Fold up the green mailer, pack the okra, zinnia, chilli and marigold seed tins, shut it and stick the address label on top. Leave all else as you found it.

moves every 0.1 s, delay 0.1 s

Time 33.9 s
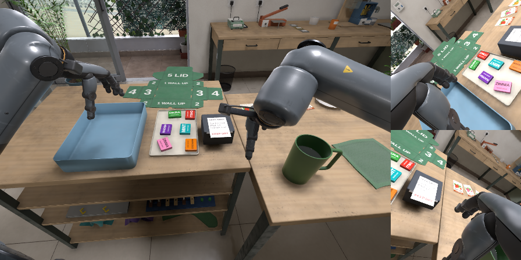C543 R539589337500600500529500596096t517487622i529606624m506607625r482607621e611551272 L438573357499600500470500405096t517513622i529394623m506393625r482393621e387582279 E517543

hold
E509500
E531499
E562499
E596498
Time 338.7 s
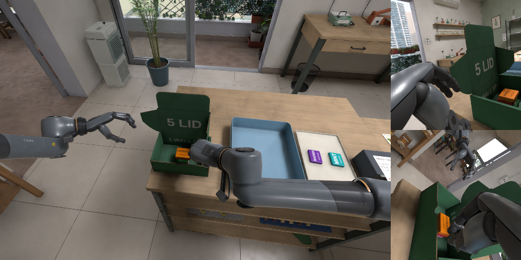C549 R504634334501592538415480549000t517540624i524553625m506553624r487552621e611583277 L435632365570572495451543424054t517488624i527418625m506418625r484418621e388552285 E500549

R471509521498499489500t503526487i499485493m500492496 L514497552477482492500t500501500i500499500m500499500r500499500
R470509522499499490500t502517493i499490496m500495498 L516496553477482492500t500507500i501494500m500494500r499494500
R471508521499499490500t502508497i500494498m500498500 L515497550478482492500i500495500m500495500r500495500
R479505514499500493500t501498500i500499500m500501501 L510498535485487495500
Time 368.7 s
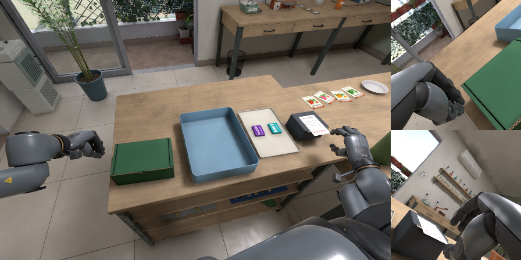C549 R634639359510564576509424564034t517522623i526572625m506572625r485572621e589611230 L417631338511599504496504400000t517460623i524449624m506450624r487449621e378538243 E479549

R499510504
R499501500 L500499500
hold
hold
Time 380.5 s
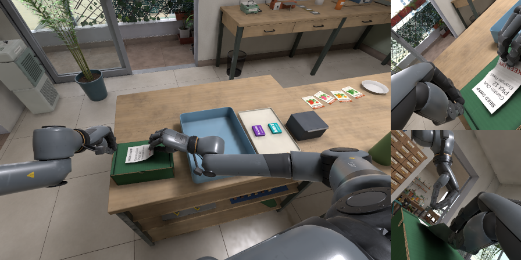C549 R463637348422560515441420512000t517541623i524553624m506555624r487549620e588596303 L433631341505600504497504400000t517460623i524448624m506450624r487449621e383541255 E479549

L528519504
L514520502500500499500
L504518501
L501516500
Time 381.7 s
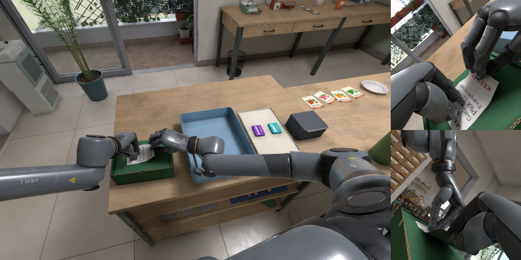C549 R463637348422560516441420512000t516539624i524550623m506555624r487550620e588596304 L444642344506600505498506400000t515457622i524451624m506451624r487449621e386551262 E479549

Rt502508498i500498499m500498499
Rt500501500i500501500m500499500r500499500
Rt500499500m500501500r500501500
Rt500499500i500502500m500502500r500502500
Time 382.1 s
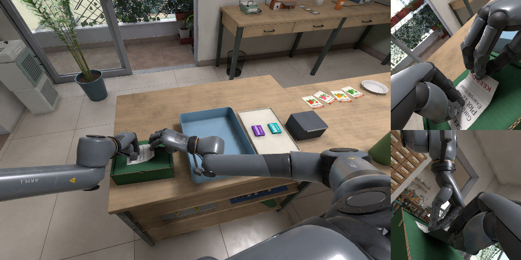C549 R463637348422560516441420512000t516538624i524550623m506555624r487550621e588596304 L444642344506600505498506400000t515457622i524451624m506451624r487449621e386551262 E479549

Rt500498499i500503500m500503500r500503500
Rt500498499i500503500m500504500r500503500
Rt500492499i501510501m500509500r499511500
Rt501489499i501513501m500509500r499515500
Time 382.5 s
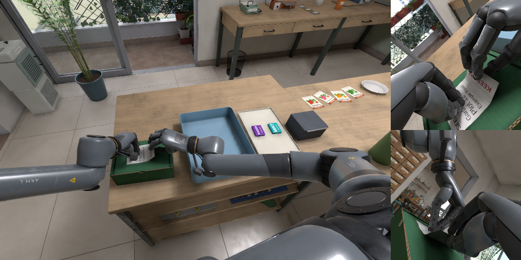C549 R463637348422560516441420512004t516534624i524553623m506558624r487553621e588596304 L444642344505600505497505400000t515457622i524451624m506451623r487449621e386550262 E479549

Rt501489499i501512501
Rt502493499
Ri500503501
Rt503498500
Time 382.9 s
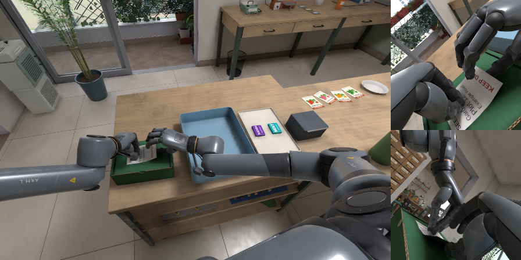C549 R462637349422560516441420512027t516523623i525566624m506567624r486567621e588596304 L445642344506600505497505400000t515457622i524451624m506451623r487449621e386550262 E479549

Rt503500500
hold
Rt502502500
hold
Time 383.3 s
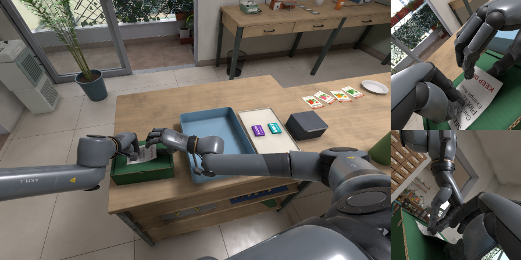C549 R463637349422560516441420512027t517523623i525567625m506567624r486567621e588596304 L444642344505600505497505400000t515457622i524451624m506451623r487449621e386550262 E479549

R503500500t502502501
R506500501500500498500t502502501
R510499502499500497500t502502501
R513499502t501502500
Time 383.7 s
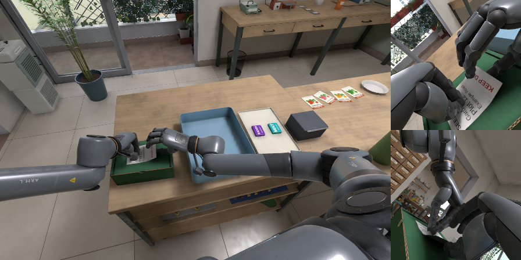C549 R464637349423561516440421512025t518525624i525567625m506567624r486567621e589594304 L445642344506600505497505400000t515457622i524451624m506451623r487449621e386550262 E479549

R517497503499500496500
R519496504499500494500t498501500
R521494506498500492500
R522493506498500492500
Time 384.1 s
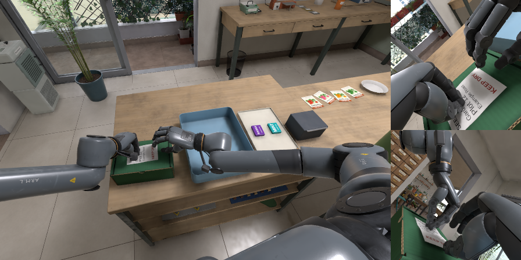C549 R470635349426565515436424513024t518527624i525567625m506567624r486567621e593590304 L444642344505600505497505400000t515457622i524451624m506451623r487449621e385550262 E479549

R524488506498500491500
R526481506498500490500
R527475506498500489500
R526473506497499488500
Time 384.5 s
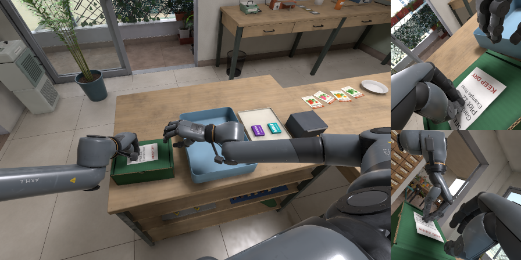C549 R482629351437576513425435515023t517527624i525567625m506567624r486567621e603571305 L444642344506600505497505400000t515457622i524451624m506451623r487449621e385550262 E479549

R521478505497499491500
R510490504499500495500
hold
R499501502
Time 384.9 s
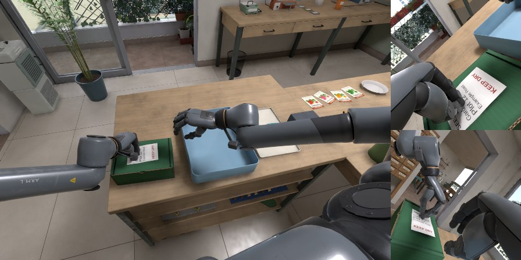C549 R490622352446583511418444516023t517527624i525567625m506567624r486567621e605559306 L444642344506600505497505400000t515457622i524451624m506451623r487449621e386550262 E479549

hold
R499501502 L500507498
L503498499
L513493501
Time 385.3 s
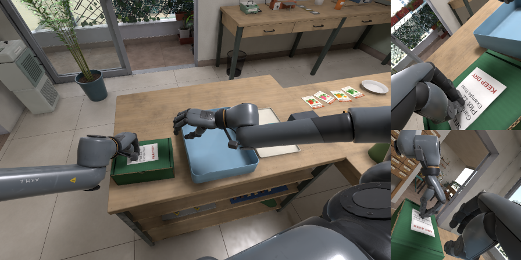C549 R490622352446583511418444516023t517527624i525567625m506567624r486567621e605559305 L445642344505600505498505400000t515456622i524450624m506451624r487449621e386550262 E479549

L526493504
L527502503e513503518
L516514501e509512511
L504517501e503513503
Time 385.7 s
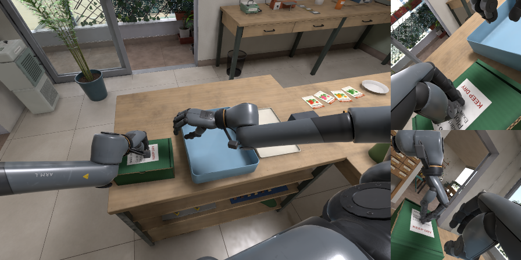C549 R490622352445583511418444516023t517527624i525567625m506567624r486567621e605559305 L454642345505600504497504400000t515456622i524450624m506451623r487449621e390552268 E479549

Le502508502
L499508498
L499498499
L508493500
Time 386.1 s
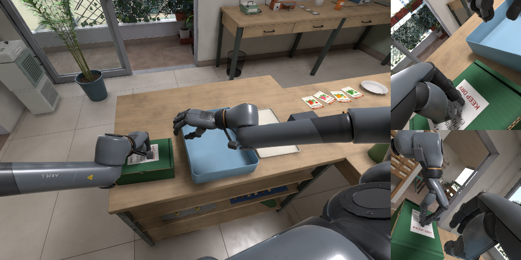C549 R490622352446583511418444516023t517527624i525567625m506567624r486567621e605559305 L454642345505600504497505400000t515456622i524450624m506451623r487449621e390552268 E479549

L523493503
L526501502
L515514502e510511510
L504517501
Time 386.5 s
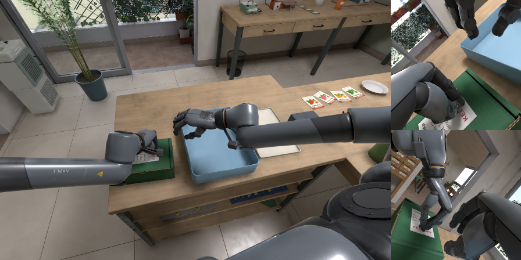C549 R490622352446583511418444516023t517527624i525567625m506567624r486567621e605559305 L462641346505600504497504400000t515456622i524450624m506450624r487449621e393552272 E479549

L500513499
L498503498
L497487498
Re500501500 L486475496t505476487i499515492m500506496r500499500e488477488
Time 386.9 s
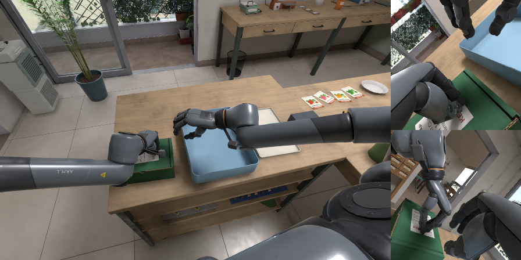C549 R490622352446583511418444516023t517527624i525567625m506567624r486567621e605559305 L462641346505600504498504400000t515456622i524450624m506450624r487449621e395553273 E479549

L469472488t504489495i500505497m500500498r500496500e479472475
L455478481t502503500i500495500m500494500r499494500e474476464
L448482480t501514502i501489501m500489501r499493499e473479457
L447483481t501509502i501494500m500493501r500495500e477480455
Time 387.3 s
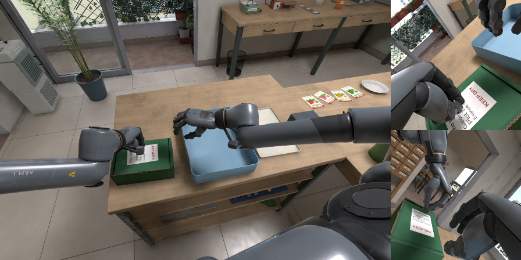C549 R490621352446583511418444516023t517527624i525567625m506567624r486567621e606559305 L446630340505600504498504400000t516459622i524445624m506445624r487443621e384541258 E479549

L449484481t500512502i501491501m500491501r499492500e482480455
L450484481t500505500i500496500m500496500r500496501
L450483481t500509500i501492500m500492500r499492500
L459487485t500508500i501492500m500492500r499492500
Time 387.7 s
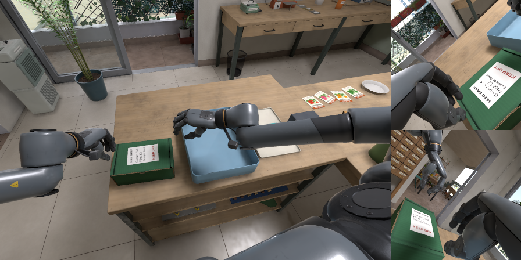C549 R490622352445583511418444516023t517527624i525567625m506567624r486567621e605559305 L427624332506600504498504400015t517469624i525437625m506437624r486437621e378535243 E479549

L480494493
L496499499
hold
hold
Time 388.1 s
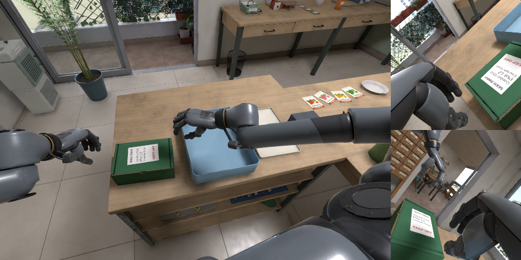C549 R490622352446583511418444516023t517527624i525567625m506567624r486567621e605559305 L419621329506600504498504400030t516476624i526430625m506430625r485430621e377532233 E479549

hold
hold
L499500499
hold
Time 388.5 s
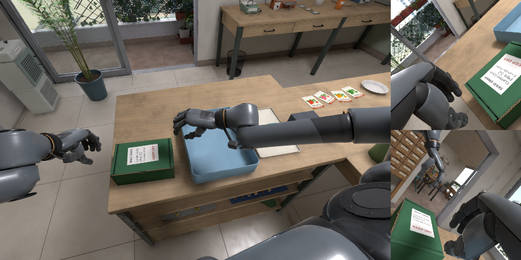C549 R490622352446583511418444516023t517527624i525567625m506567624r486567621e606559305 L419621329506600504498504400030t516476624i526430625m506430625r485430621e377532233 E479549

hold
hold
hold
hold
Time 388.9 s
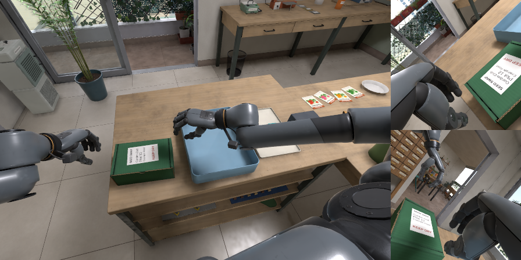C549 R490622352446583511418444516023t517527624i525567625m506567624r486567621e605559305 L419621329506600504498504400030t516476624i526430625m506430625r485430621e377532233 E479549

hold
hold
hold
hold
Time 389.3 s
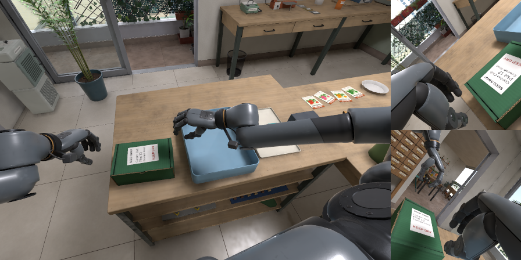C549 R490622352446583511418444516023t517527624i525567625m506567624r486567621e605559305 L419621329506600504498504400030t516476624i526430625m506430625r485430621e377532233 E479549

done
